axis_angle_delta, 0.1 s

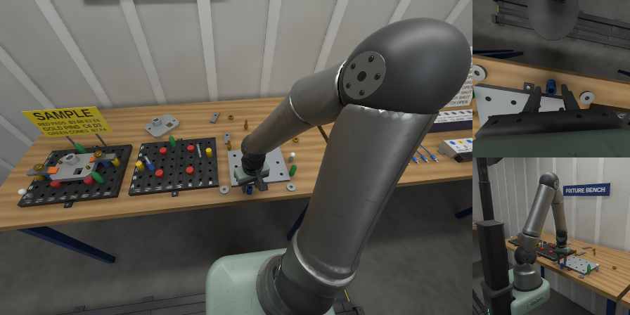R 360 48 43, 0 0 -100, -26 96 0, 40. Base. Camera 8 141 666, 62 -7 -78, -12 -99 0

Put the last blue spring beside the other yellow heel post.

position: 0.0 0.0 -1.5; rotation: -0.19 -0.97 -0.13 0.1
